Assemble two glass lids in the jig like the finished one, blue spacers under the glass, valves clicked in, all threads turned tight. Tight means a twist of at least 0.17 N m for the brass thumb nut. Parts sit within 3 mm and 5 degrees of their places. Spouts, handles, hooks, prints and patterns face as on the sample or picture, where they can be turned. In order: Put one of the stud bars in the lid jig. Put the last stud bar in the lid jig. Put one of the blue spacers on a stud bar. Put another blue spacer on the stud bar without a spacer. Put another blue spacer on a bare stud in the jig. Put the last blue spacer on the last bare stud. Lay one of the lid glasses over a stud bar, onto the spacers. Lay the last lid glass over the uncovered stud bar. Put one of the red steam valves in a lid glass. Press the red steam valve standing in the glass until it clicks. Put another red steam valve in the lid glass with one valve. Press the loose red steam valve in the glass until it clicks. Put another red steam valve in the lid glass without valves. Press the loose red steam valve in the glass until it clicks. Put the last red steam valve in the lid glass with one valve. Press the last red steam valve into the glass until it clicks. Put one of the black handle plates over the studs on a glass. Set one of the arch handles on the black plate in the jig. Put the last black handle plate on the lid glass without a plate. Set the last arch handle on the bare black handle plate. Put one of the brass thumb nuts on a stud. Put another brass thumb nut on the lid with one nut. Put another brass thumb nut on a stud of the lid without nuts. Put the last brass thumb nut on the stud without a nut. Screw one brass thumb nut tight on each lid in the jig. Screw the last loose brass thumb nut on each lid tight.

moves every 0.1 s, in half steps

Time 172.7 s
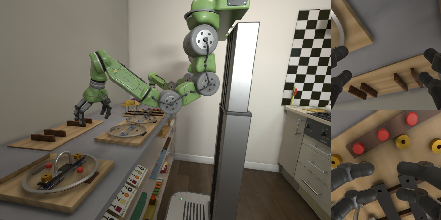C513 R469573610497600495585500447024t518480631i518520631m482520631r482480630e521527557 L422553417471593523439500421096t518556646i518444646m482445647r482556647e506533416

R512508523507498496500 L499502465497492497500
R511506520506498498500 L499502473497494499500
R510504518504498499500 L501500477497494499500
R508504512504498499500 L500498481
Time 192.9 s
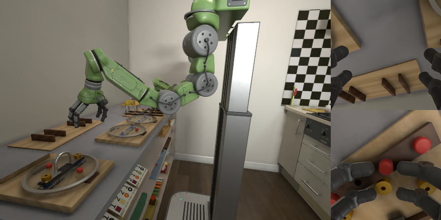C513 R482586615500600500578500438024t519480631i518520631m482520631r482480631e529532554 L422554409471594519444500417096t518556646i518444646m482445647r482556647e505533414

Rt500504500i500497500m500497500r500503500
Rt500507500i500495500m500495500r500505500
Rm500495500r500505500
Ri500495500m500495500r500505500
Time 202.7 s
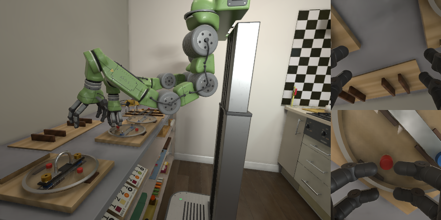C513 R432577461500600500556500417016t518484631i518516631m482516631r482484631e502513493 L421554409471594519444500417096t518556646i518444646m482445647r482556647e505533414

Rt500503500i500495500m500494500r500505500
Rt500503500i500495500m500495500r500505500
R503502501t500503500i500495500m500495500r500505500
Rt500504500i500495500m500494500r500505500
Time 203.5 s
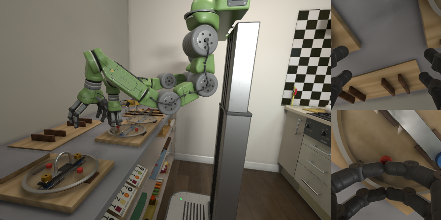C513 R432578460500600500556500417000t518492631i518506631m482506632r482493632e502513493 L421554409471594519444500417096t518556646i518444646m482445647r482556647e505533414

R503516503t500502499i500496498m500495498r500504498
R503522503t500503498i500493496m500492496r500507496
R505530503t500509493i500484489m500483488r500516488
R505534503t500516488i500476481m500474478r500525479
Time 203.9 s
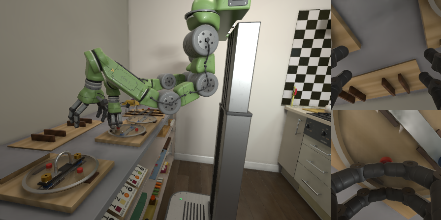C513 R432580460499600500556500417000t518494628i518504628m482505631r482494631e502514493 L422553409471594519444500417096t518556646i518444646m482445647r482556647e505533414

R506538504t500518487i500473478m500471474r500529474
R506546504t500517489i500473480m500472475r500528476
R506556506
R508560506i500473481
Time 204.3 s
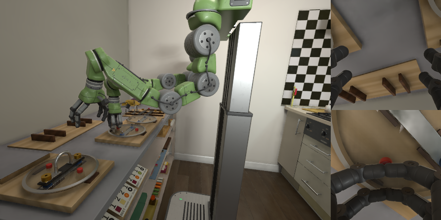C513 R432581460499600500556501417000t518494626i518505626m482504630r482495630e501514493 L423553409471594519444500417096t518556646i518444646m482445647r482556647e505533414

Ri500473482
Ri500473483
Rt500517492
Ri500473484
R506542504t500514494i500476487m500475479r500525480
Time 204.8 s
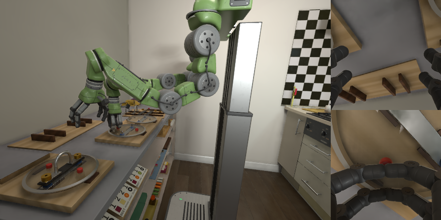C513 R432581460499600500556501417000t518494625i518505625m482504630r482495630e501514493 L423553409471594519444500417096t518556646i518444646m482445647r482556647e505533414

R504514505t500503500i500490497m500490490r500510491
R503494503t500491504i500509503m500509498r500492498
R503480503t500486504i500516504m500516500r500485500
R503468503
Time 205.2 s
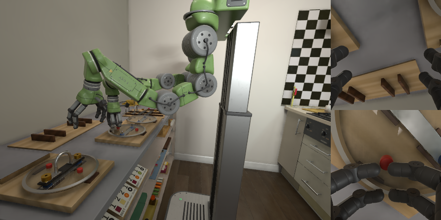C513 R431579461501600500556500417013t518484630i518513629m482514629r482486629e502514493 L421554409472594520444500417096t518556646i518444646m482445647r482556647e504533414

R507464502
R506472500r500496501
hold
R501498502
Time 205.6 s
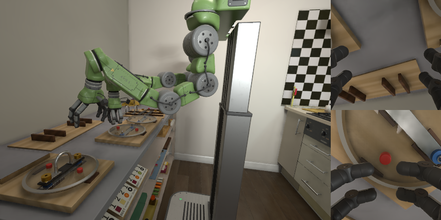C513 R432574460500600500556500417024t518479630i518520630m482520630r482480630e502512493 L422553409471594519444500417096t518556646i518444646m482445647r482556647e505533414

hold
hold
R506494519
R512490540
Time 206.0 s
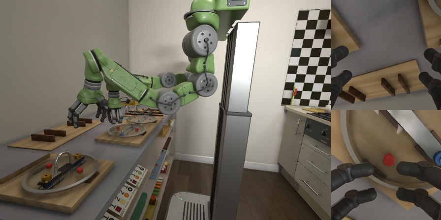C513 R432574463500600500556500417024t518480630i518520630m482520630r482480630e503512494 L421554409471594519444500417096t518556646i518444646m482445647r482556647e505533414

R514490565
R516492585
R519494601500502500500
R522494609
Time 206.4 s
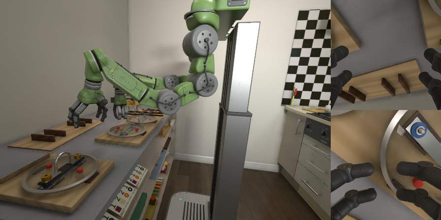C513 R436572481499600500555500416024t518480630i518520630m482520630r482480630e509515503 L421554409471594519444500417096t518556646i518444646m482445647r482556647e505533414

R523494611
R521494611
R521494611501502497500
R521494611
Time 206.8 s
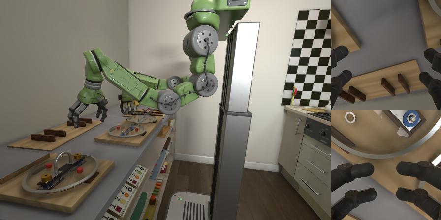C513 R439571505500600499554499416024t518480630i518520630m482520630r482480630e515517513 L421554409471594520444500417096t518556646i518444646m482445647r482556647e505533414

R520494609
R521494611
R523494611500502500500
R523494611
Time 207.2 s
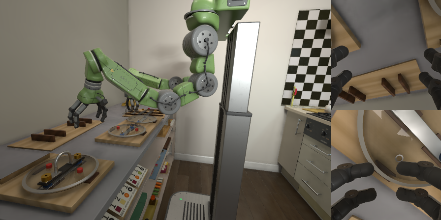C513 R443570528500600499554499416024t518480630i518520630m482520630r482480630e519518521 L421554409471594519444500417096t518556646i518444646m482445647r482556647e505533414

R522494609
R520494609
R520494609503502501500
R523494611
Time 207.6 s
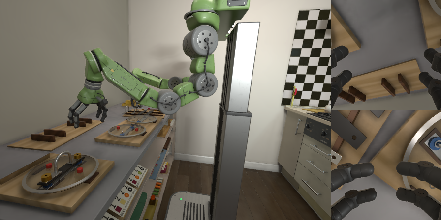C513 R447569552500600499553499415024t518480630i518520630m482520630r482480630e520519528 L421554409471594519444500417096t518556646i518444646m482445647r482556647e505533414

R523492611e491502541
R520494609e486504545 Le497500499
R520496609502502499500
R520498609
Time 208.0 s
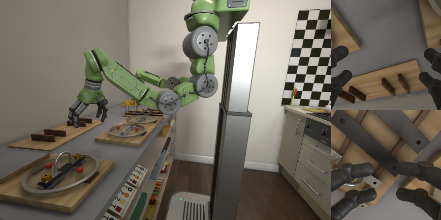C513 R451568575500600499552499415024t518480630i518520630m482520630r482480630e518519538 L421554409471594519444500417096t518556646i518444646m482445647r482556647e505533414

R522506609
R521516607
R521520607
R521520605502502499500
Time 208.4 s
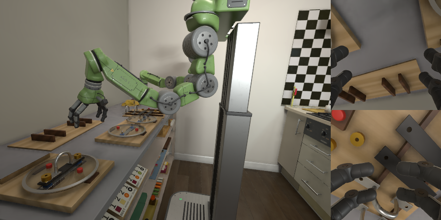C513 R455571599500600499552499415024t518480630i518520630m482520630r482480630e515518549 L422554409471594519444500417096t518556646i518444646m482445647r482556647e505533414

R519520601
R516518592503502501500
R513514570
R510508547
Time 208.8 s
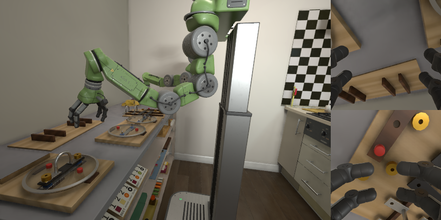C513 R458575616500600499551499414024t518480630i518520630m482520630r482480630e513515561 L421554410471594519444500417096t518556646i518444646m482445647r482556647e505533414

R506502523
hold
hold
hold
